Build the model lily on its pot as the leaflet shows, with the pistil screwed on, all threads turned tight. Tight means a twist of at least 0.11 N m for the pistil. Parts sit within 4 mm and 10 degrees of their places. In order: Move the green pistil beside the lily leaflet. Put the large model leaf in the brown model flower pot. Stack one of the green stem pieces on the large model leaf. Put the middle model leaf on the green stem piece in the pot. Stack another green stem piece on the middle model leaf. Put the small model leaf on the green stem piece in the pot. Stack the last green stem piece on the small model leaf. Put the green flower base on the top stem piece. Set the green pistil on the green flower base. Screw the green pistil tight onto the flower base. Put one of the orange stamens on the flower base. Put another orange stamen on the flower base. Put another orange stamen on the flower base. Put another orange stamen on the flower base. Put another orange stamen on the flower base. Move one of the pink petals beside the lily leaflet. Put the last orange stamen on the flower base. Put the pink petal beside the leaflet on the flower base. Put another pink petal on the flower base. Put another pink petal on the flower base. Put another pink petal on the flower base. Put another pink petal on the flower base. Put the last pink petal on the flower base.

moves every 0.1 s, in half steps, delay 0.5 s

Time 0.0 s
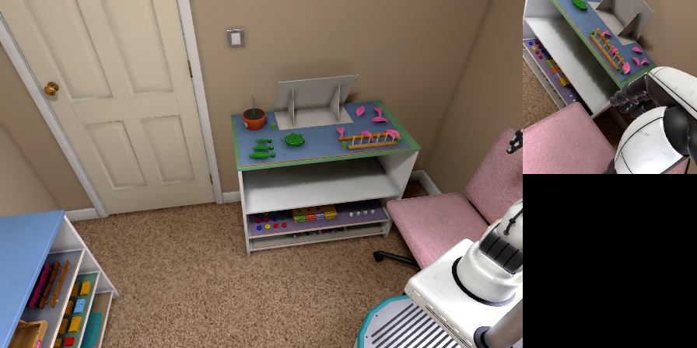C542 R724683458500600499446500584136t521485675i530648677m506649678r482650673l460647646e660597379

hold
Ri499500500m500497500
Ri497500500m500473498r500485502l500497502
Ri494500500m501438479r501441491l502469509
Ri493500499m502424446r502417458l509424494
Rm503447440r503432425l510415454
Rm502479459r502470436l506448436
Rl501487452
Rm500498491r501500492l500500482
Rm500500493r501500497l501500497
R499496499m500500495l501500497
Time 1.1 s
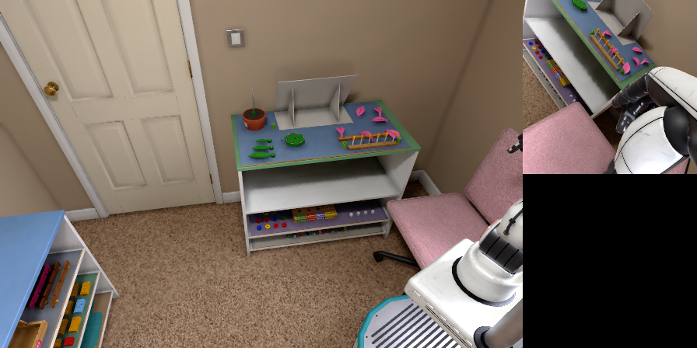C542 R724683458500600499446500584103t521484675i523645677m507572638r484572645l467586649e660597379

R500484500e500486500
R499470501e500468500
R499458501l501501498e500458500
R499450499e499460499
R499450499e499460499
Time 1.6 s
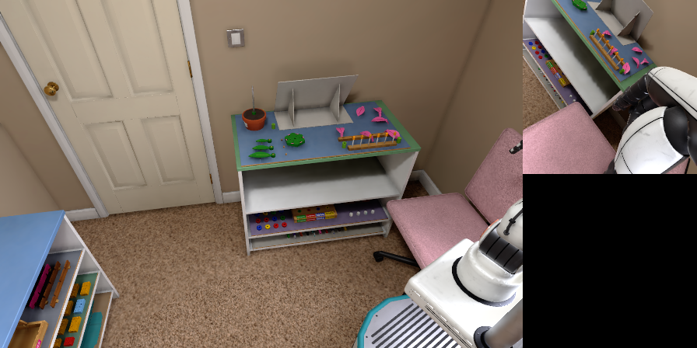C542 R724683458500600499446500584097t521484675i522643678m509562606r486557595l470554589e660597379

R499456499l500500499e500458500
R499458501e500458500
R499456501e500458500
R500460500e500458500
R499460499e500458500
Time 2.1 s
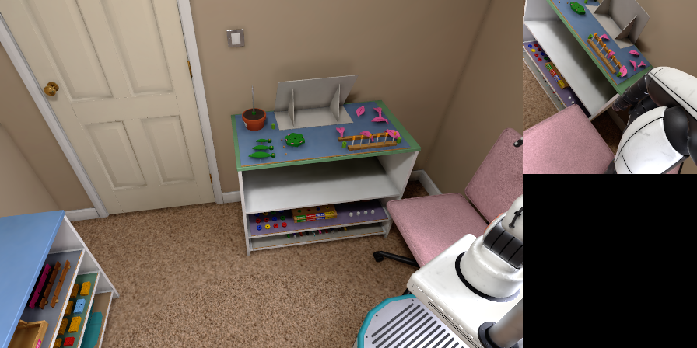C542 R724672458500600500446500584097t521484675i522643678m509562606r486557594l470555585e660587378

R499460499e500458500
R497458500e500458500
R499458501e500458500
R500466500e501460501
R500478500e501466501
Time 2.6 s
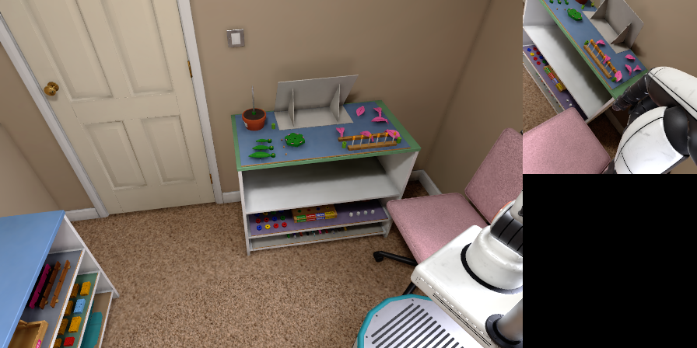C542 R724661458500600499446500584097t521484675i522643678m509562606r486557594l470555585e660576379

hold
hold
hold
hold
hold
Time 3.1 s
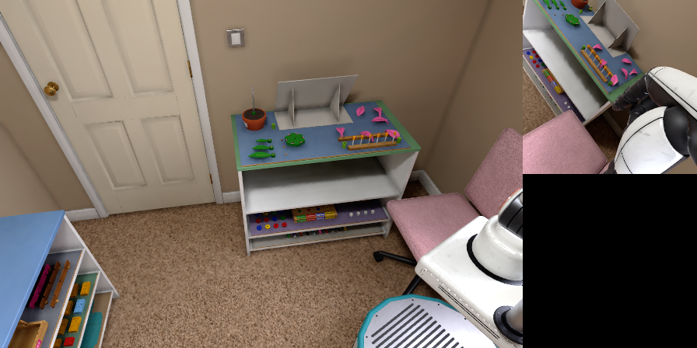C542 R724651458500600499446500584097t521484675i522643678m509562605r486557594l470555585e660565379

hold
B502500500
B505501500
B507501500
B508501500
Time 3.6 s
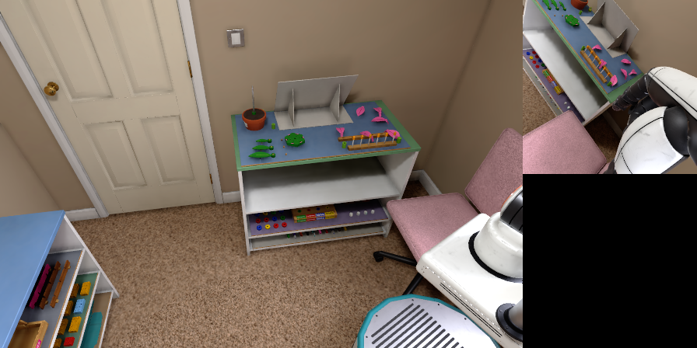C542 R724650458500600499446500584097t521484675i522643678m509562606r486557594l470555585e660565379

B509501500
B508501500
B506501500
hold
hold
hold
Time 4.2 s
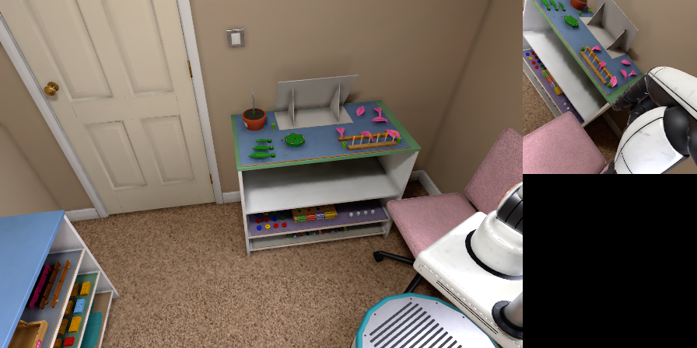C542 R722650460500600500446500584097t521484675i522643678m509562605r486557594l470555585e659565381

B501500500
hold
B502500500
B502501500
B502501500
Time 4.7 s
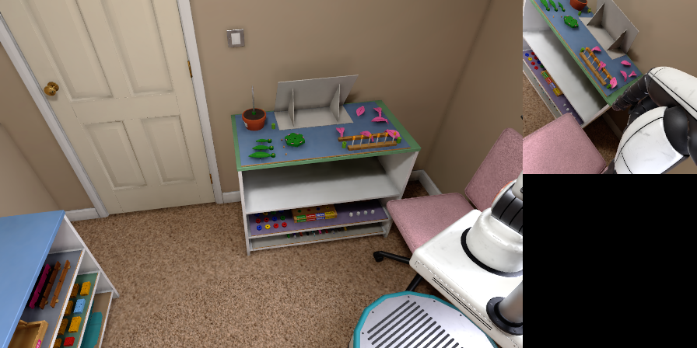C542 R721650462500600499446500584097t521484675i522643678m509562606r486557594l470555585e657565383

B503500500
B503500500
B503500500
B503501500
B504501500
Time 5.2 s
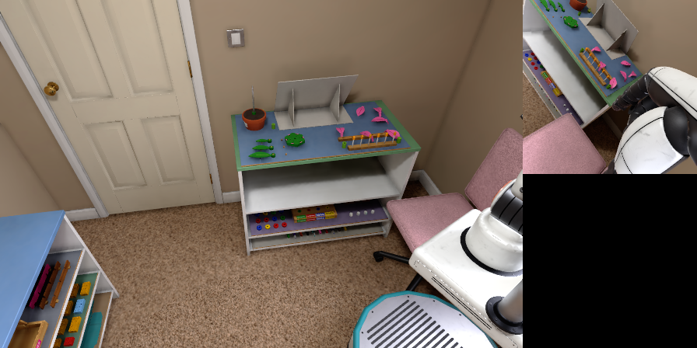C542 R720650462500600499446500584097t521484675i522643678m509562606r486557594l470555585e656565383

B504501500
B504500500
B504500500
B505501500
B505501500
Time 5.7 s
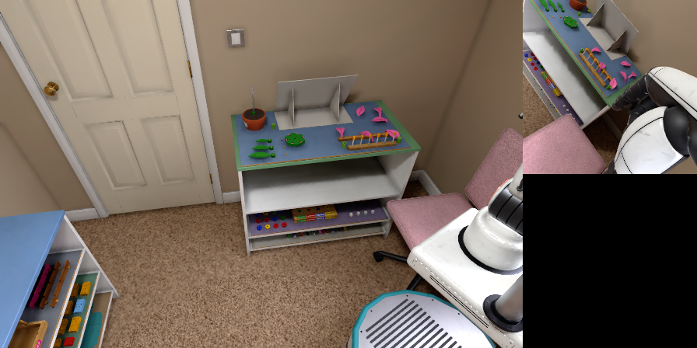C542 R719650464500600499446500584097t521484675i522643678m509562606r486557594l470555585e655565385

B505501500
B505501500
B505501500
B500500500
hold
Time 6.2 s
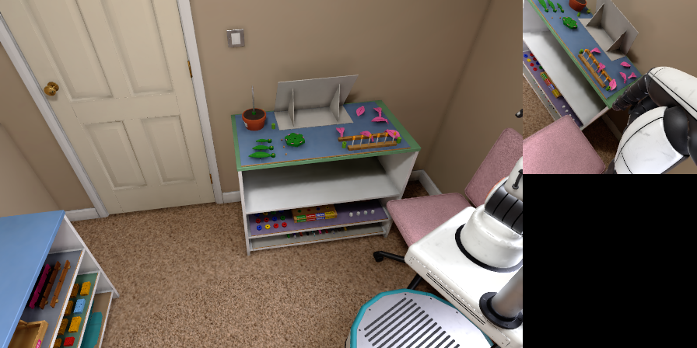C542 R717650466500600500446500584097t521484675i522643678m509562606r486557594l470555585e654565387

hold
hold
hold
hold
hold
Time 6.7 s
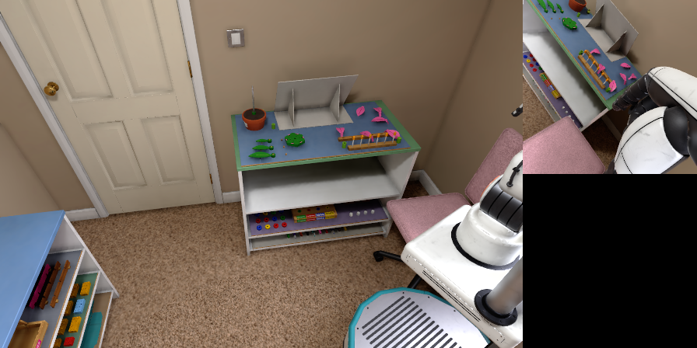C542 R716650467500600499446500584097t521484675i522643678m509562606r486557594l470555585e652565388

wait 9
B499500500
B497499500
B495499500
B495499500
B501500500
B506503500
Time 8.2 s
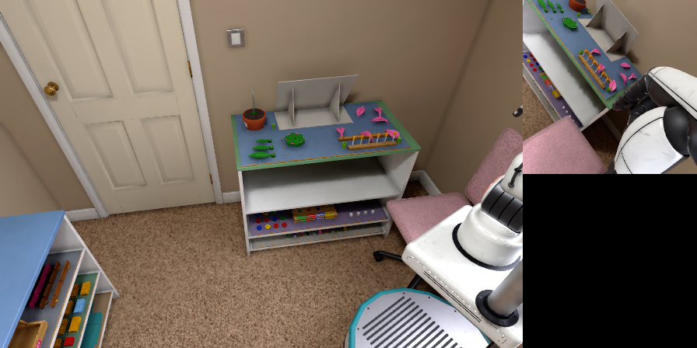C542 R716650467500600499446500584097t521484675i522643678m509562605r486557594l470555585e653565387

B511510500
B517518500
B525525500
B531531500
B537537499
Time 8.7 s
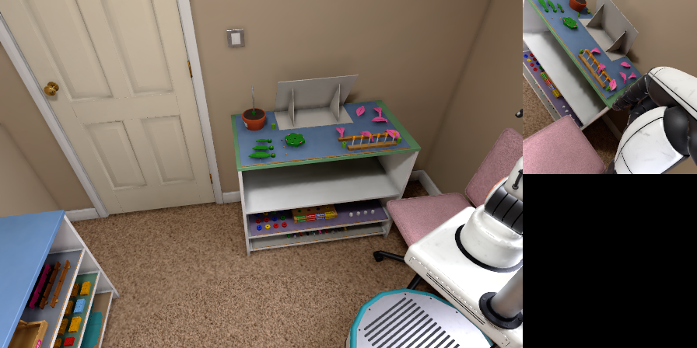C542 R718650466499600500446500584097t521484675i522643678m509562605r486557594l470555585e653565387

B542542499
B545545500
B546546500
B546547499
B546547499
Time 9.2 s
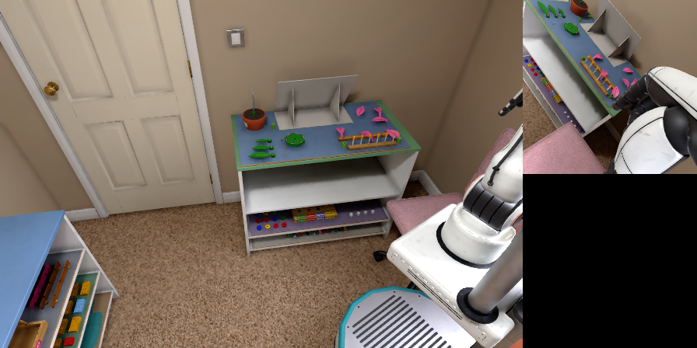C542 R700650470499600500446500584097t521484675i522643678m509562605r486557594l470555585e633565391

B543544500
B539539500
B534534500
B529529500
B522521500
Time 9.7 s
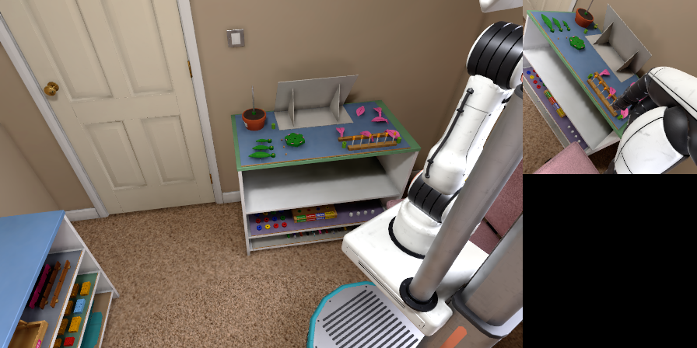C542 R666650477500600499446500584097t521484675i522643678m509562605r486557594l470555585e598565399

B515515500
B507507500
B505499500
B511492500
B522486500
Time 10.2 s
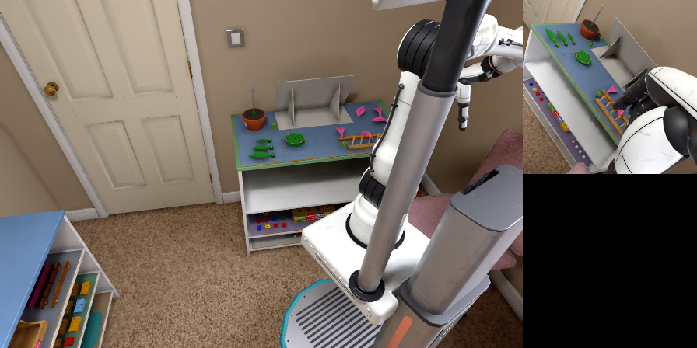C542 R639650483500600499446501584097t521484675i522643678m509562605r486557594l470555585e574565405

B532481500
B539477500
B546472500
B551469500
B554467500
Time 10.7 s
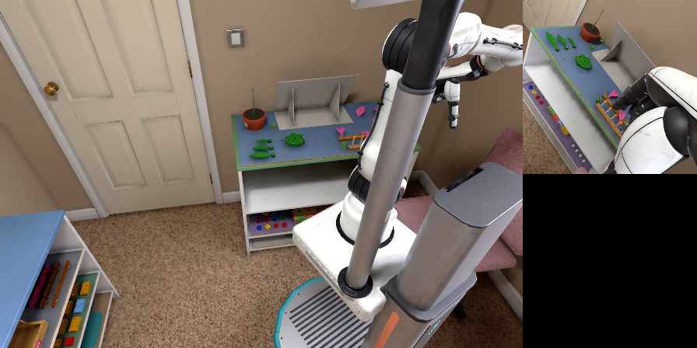C542 R636650487500600500446500584097t521484675i522643678m509562605r486557594l470555585e572565411

B554466500
B556466500
B554468500
B549470500
B541474501
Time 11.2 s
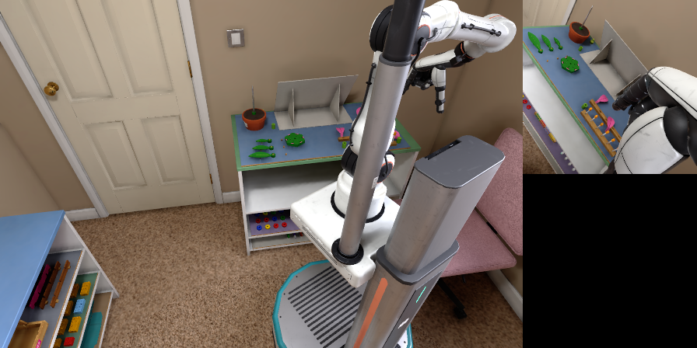C542 R635650516500600500446500584097t521484675i522643678m509562605r486557594l470555585e571565440

B535478501
B527484500
B518490500
hold
hold
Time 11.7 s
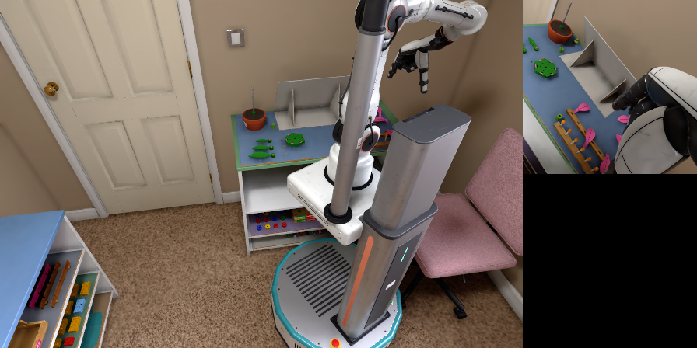C542 R635650550500600499446501584097t521484675i522643678m509562605r486557594l470555585e571565473

hold
hold
hold
hold
hold
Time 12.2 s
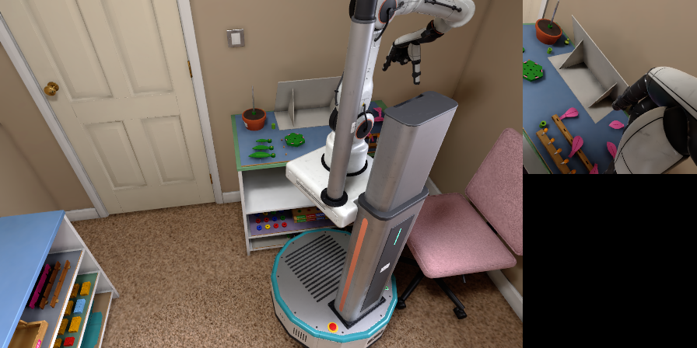C542 R634650562500600499446501584097t521484675i522643678m509562605r486557594l470555585e571565482

R488488522493504505500t500501500i500502499
R476476548483508509500t500503501i499500500
R461474576471512514500t500506502i500501500
R452478592465518517500t500507501i500502499
R451482596463524515500t500504501i500498500
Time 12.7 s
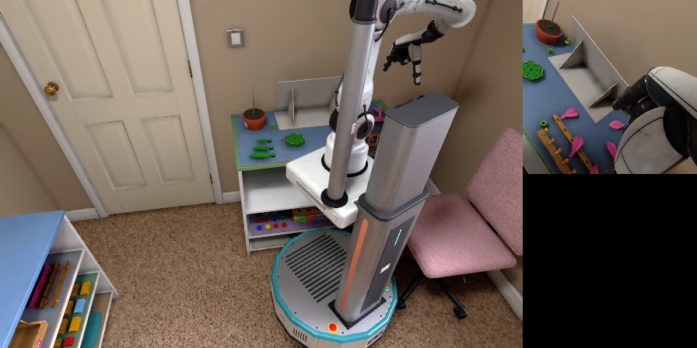C542 R635650561500600499446500584097t521484675i522643678m509562605r486557594l470555585e571565482

R451484596462528512500t500509502i500491502m500500497r499501497l500501498
R451488590466534507500t500503500i500496500m501500500r499500500l500501500
R452490589466540505500t500505501i500495501m500500499r500500499l500500499
R453490584467544500500t500512502i500488502m500500497r500501497l501500498
R455492583470546497500t500499499i500500499m500500501r500500501l501500501
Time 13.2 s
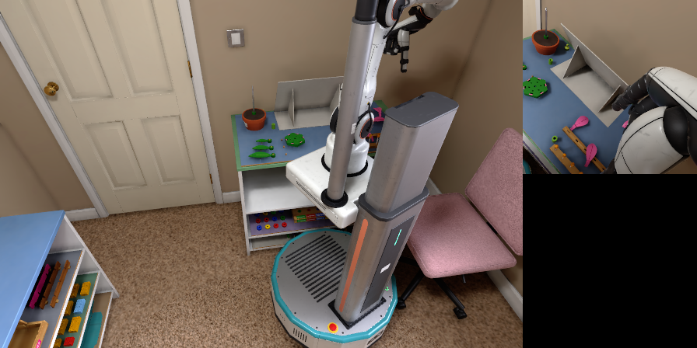C542 R624644580485595473458519589088t522492677i522641678m509562605r486557594l470555585e581566494

R453492582473550494500
R456492579477550493500t500496498i500506498m500500503
R457492574480552490500i500498499
R456492576484554488500t500505500i500496500
R451494577487554488500t500503500i500496500
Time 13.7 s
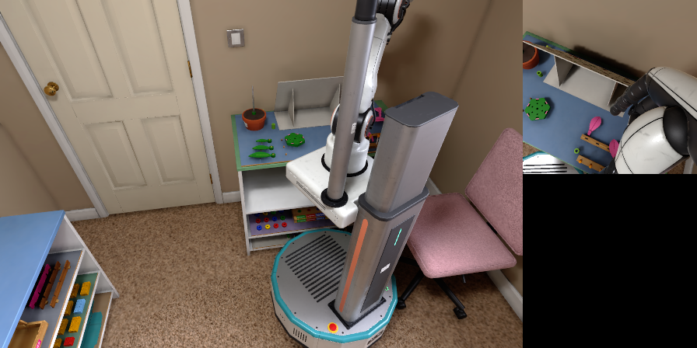C542 R610641603468581451491549587071t522503679i522628680m509562603r486557591l470556583e588573514

R451494577489554488500t500505499i500495500
R451498577492554488500t500508500
R453500573495550488500t500505500i500495500
R463506556497540492500t500505500i500495500
R477510531498526496500i500495500
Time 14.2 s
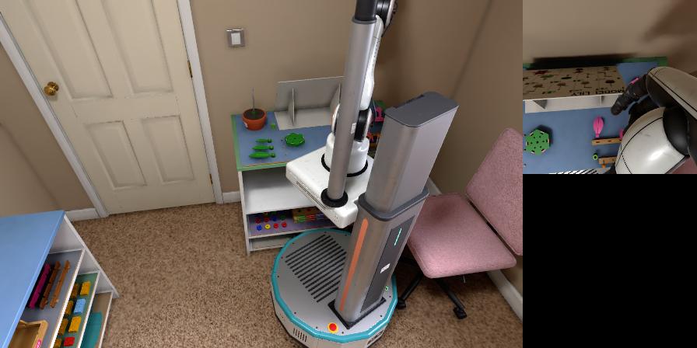C542 R597639625452576455537564568074t522501677i522631678m509562605r486557594l470556585e586581530

R492506512500512497500t499503500
Rt500504500i500494500m500500499r500500499l500500499
R500496497501500501500t500510500i500490500m500499495r500500496l500500496
Rt500501500i500499500m499500500r500501500l500499500
Ri500505500m500500502r500500502l500500501
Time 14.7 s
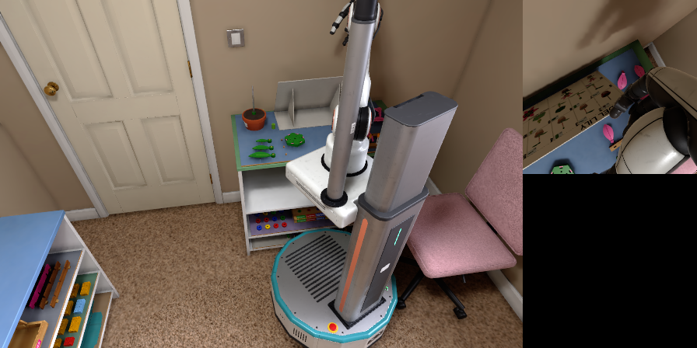C542 R586641644445579472566562543061t522510677i522622678m509562605r486557594l470556585e582590542

R498498496t499492500i499511500
Rt500487501i500516501r500500501
Rt500479500i500520500
Rt501481499i501517499
Rt500484497i500513497
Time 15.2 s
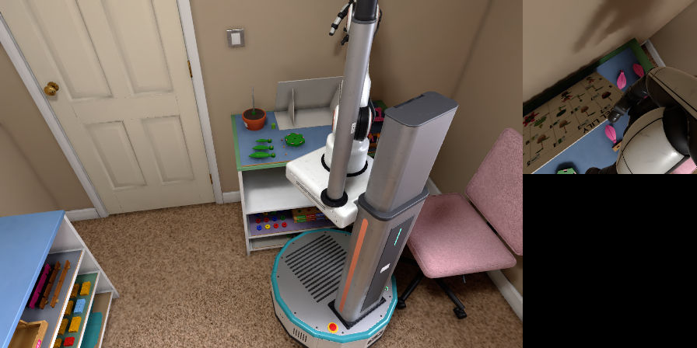C542 R585641644444579473567561542055t522514677i522618678m508562605r486557593l469555584e582590543

Rt500492498
Ri500503499
hold
hold
hold
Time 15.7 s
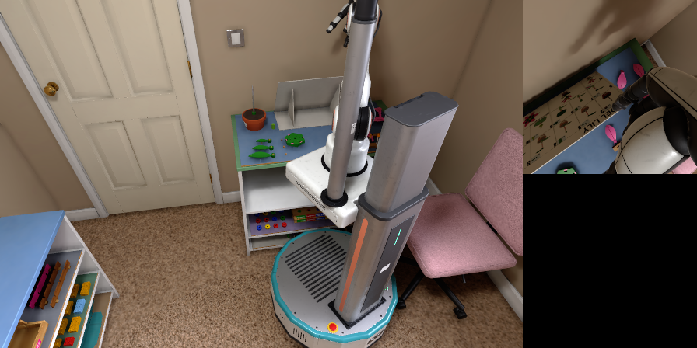C542 R585641644444579473567561542094t522489676i522645677m509562606r486557594l469556584e582590542

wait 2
R500500497
R500508497e500510500
R500520497e500524500
R498534496e500536500
R498544496e499540499
R498550496e500540497
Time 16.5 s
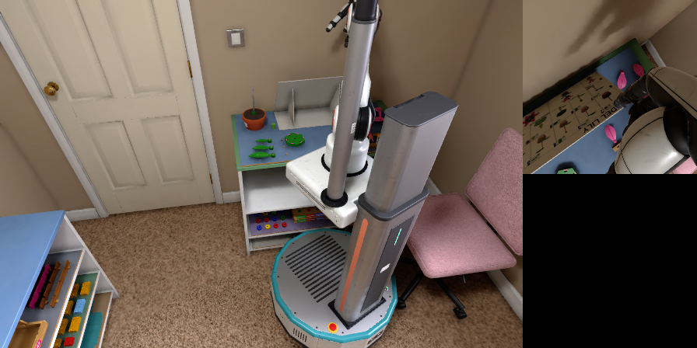C542 R585641644444579473567561542099t521484675i522648676m509562606r486557594l469556584e582590542

R500546497e499540499
R500538497e500540500
R500536497e500540500
R500536497e500540500
R498536496e500540500
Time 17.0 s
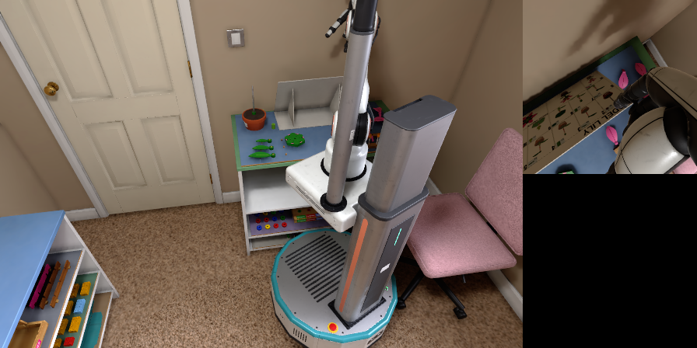C542 R585651644444579473567561542099t521484675i522648676m509562606r486557594l469556584e582599542

R498540496e499540499
R500540497e500540500
R500536497e500542500
R500532497e499542501
R500526497e500544503
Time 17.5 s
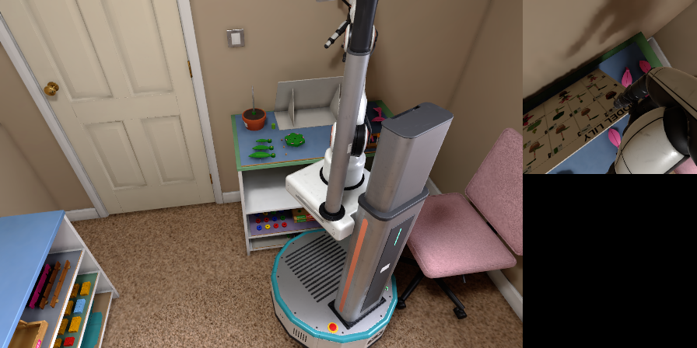C542 R585662644444579473567561542099t521484675i522648676m509562606r486557594l469556584e582610542

R500512497e500528503
hold
hold
hold
hold
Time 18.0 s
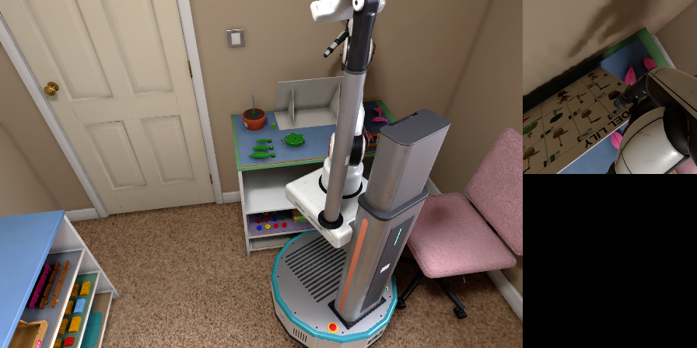C542 R585673644444579473567561542099t521484675i522648676m509562606r486557594l469556584e582621542

hold
hold
hold
hold
hold
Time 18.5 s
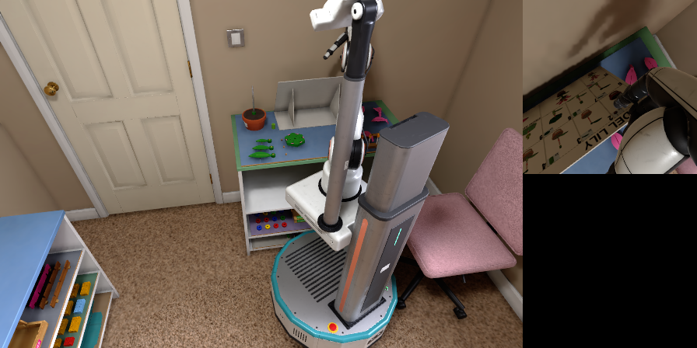C542 R585674644444579473567561542099t521484675i522648676m509562606r486557594l469556584e582622542

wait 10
R499476480t500504501i500497501
R498454463t500509502i500496501m500500499r500500499
R493434451t500517504i500489503m500500496r500500497l501500497
R483430450t500505501i500498501m499500500r499500500l501500500
R468428452t500499499i500501499m500500501r500500501
R454434456499498499500t500501500i499500500m500500501r500501500l500500501
R435442465497486494500t500499499i500503498m500500501r500500501l500500501
R424454477494472492500t500503500i500503498
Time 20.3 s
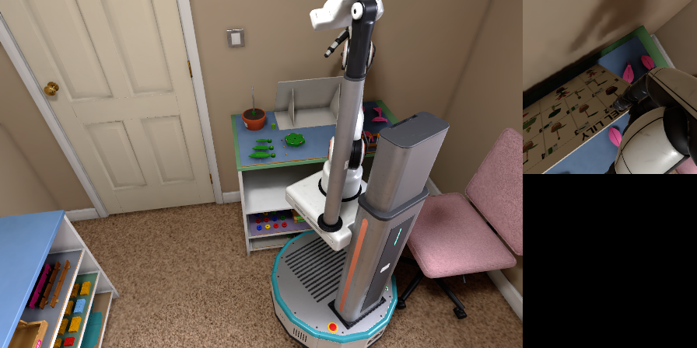C542 R585665638444579474567561542085t521494677i522639679m509562604r486557593l470556584e581617537

R412466487494462489500i500503498
R409480493494456486500t500504500i500501498
R411492500495452485500i500498498
R415500504496452486500t500503500
R420506508499454486500t500503500i500500499
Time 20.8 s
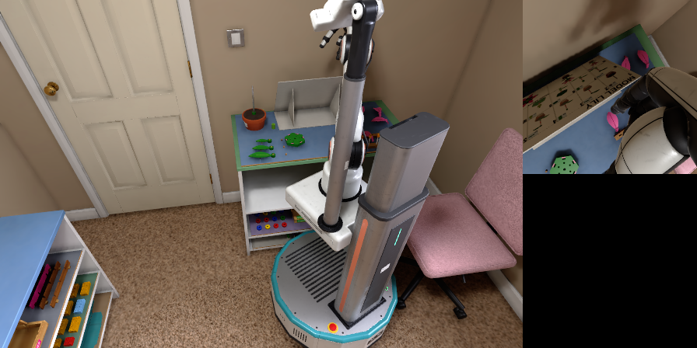C542 R572649628450581468565559548081t522496677i522634680m509562605r486557594l469556585e575612531

R424512509502454486500i500498499
R424516509502454486500t500503500i500497500
R430520509504454487500t500505500i500496500
R431524513506454487500t500503500i500495500
R434526513509454487500t500505500
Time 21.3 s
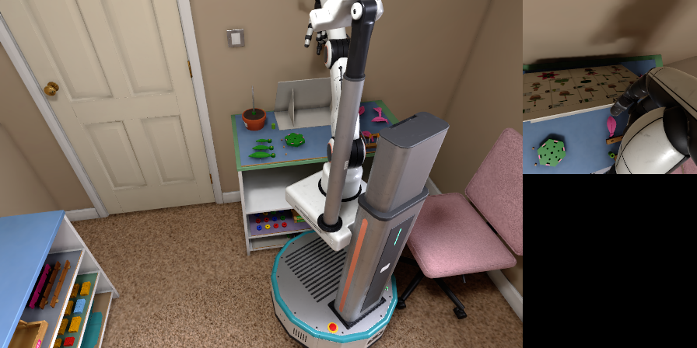C542 R550647628481585451548552571074t522501677i522631678m508562606r486557594l469556585e563620540

R440530513509454487500t500503500i500495500
R440532513511454488500t500505500i500495500
R444534514514456491500t500508500i500495500
R447538514515454492500t500505500i500495500
R450542514515454492500i500495500
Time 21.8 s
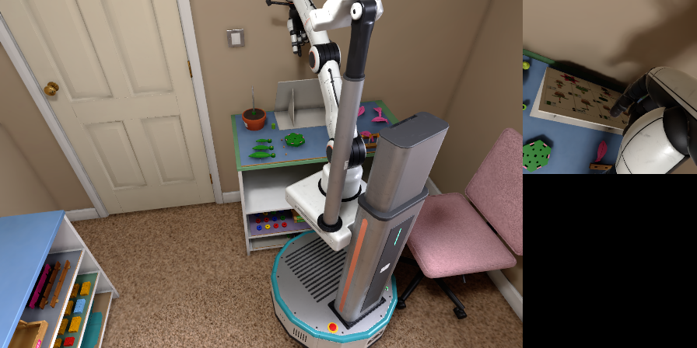C542 R533653631515587453519544588065t522506677i522625678m508562606r486557594l469556585e551622541

R451546515517454493500t500504500i500495500
R456550516517454496500t500503500i500495500
R458552516518456498500t500505500i500495500
R461556516517456499500i500495500
R464562516518454500500t500506500i500495500
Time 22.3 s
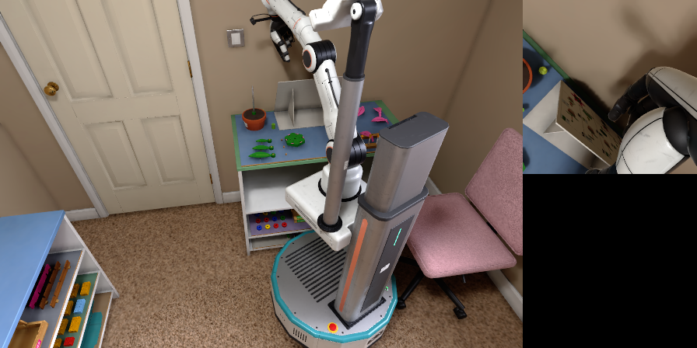C542 R519664636542587474483536592054t522514677i522617678m508562606r486557594l469556585e546617532

R470564519517456502500i499495500
R471568520516456503500t499506500i499495500
R474574523517458505500t500505500i500495500
R479580524516460506500t500505500i500495500
R483580525513466506500t500506500i500495500
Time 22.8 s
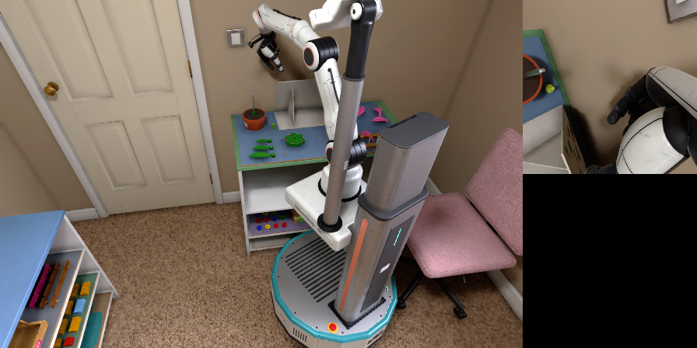C542 R509677642550586503450527582045t522519677i522610678m508562606r486557594l469556585e546612525

R486582528512472505500t500506500i500495500
R487582529507484504500t500506500i500495500
R491576527t500507500i500493500
R494568524t500511500i500489500
R497556519t500508498i500492498m500500499r500500498l501500499
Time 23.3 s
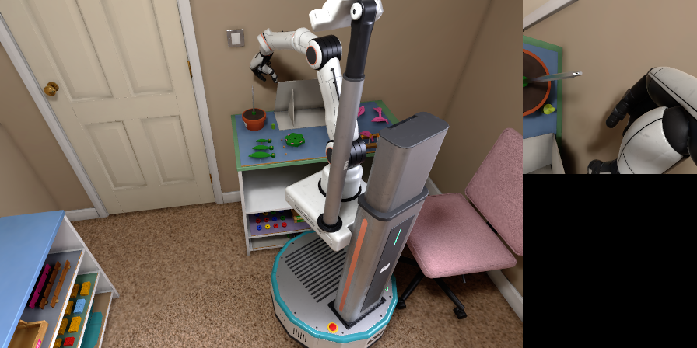C542 R501697650543584533421517559033t522528677i522603678m508561605r486557594l469556585e548610523

R501530511t501518495i502482495m500500496r500500496l501500496
R503508503t500503500i500498500m500501500r501500500l501500500
Rt500504499i500496499m500501500r500501500l501500500
Rt501512496i501488496m500500497r500501497l500501498
Rt500498501i499502501m500500501r500500501l500500501
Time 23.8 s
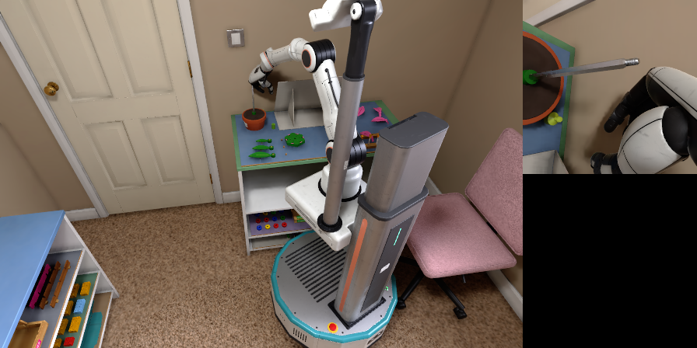C542 R497719658538584539416514552013t522542677i522591678m509561605r486557594l470556585e545618533

Rt500504500i501498500m500500499r500500499l500500499
Rt499489504i499511504m499500503r500500503l500500502
Rm499500502l500500502
hold
Rm500500501
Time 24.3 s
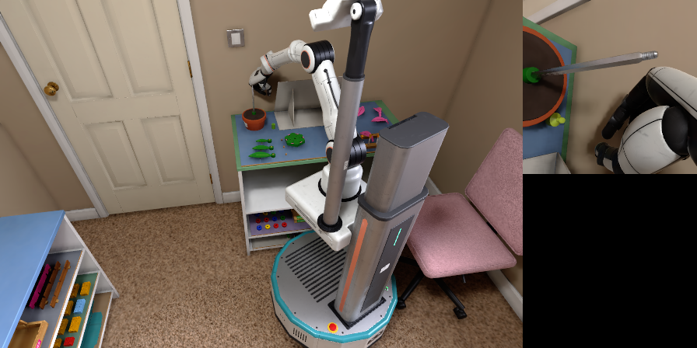C542 R497720659537584540416513552000t523555673i524577674m509562602r486558591l470556582e545618533

hold
R501496499
R499508499
R493526496
R490542496
R487546496500498500500
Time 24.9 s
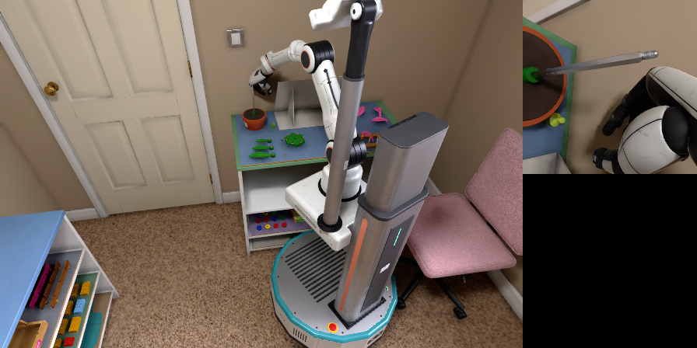C542 R497720659537584540416513552009t521544677i523588678m508562606r486557594l469556585e545618533

R486550498
R487546496
R487548496
R487546496
R490544496
R496538499
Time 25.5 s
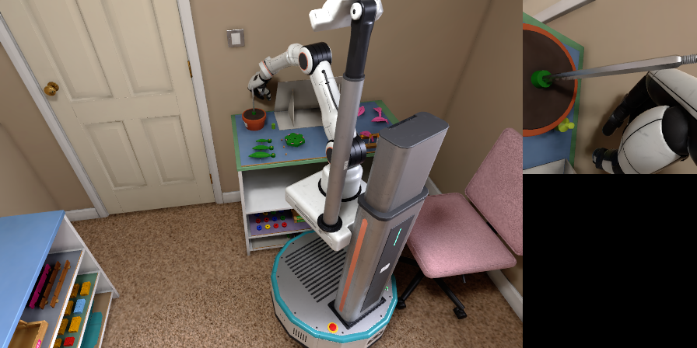C542 R494730658537584540415513551009t521544677i523588678m508562606r486557594l470556585e542622537

R500528500
R501522499
R501512499
R501504499
hold
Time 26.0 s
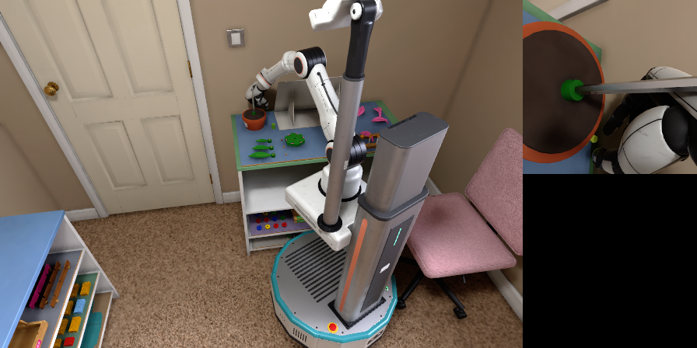C542 R491742657537584540415513551009t521544677i523588678m508562606r486557594l470556585e539626540

hold
Rt500507500i501495500
hold
Rt500506500i501494500
Rt500506500i500495500
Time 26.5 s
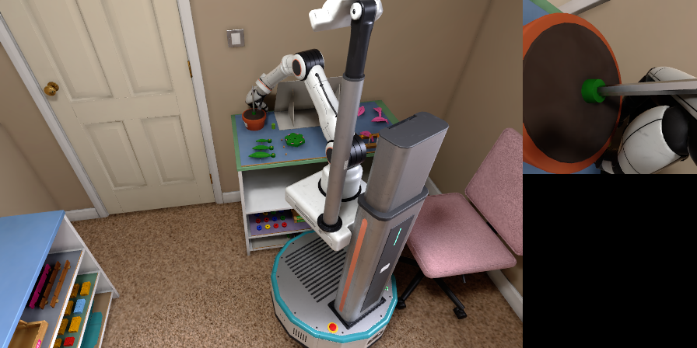C542 R491747658537584540415513551009t521544677i523588678m508562606r486557594l470556585e538629542

Rt500502499i499498499
Rt500505498i499495498m501500498r500500498l501500498
Rt501507497i500494497m501499495r500500496l501500496
Rr500500496
R503492500t501506498i501494498m500500495r500500496l501501496
R503480500m500500495r500500496l501501496
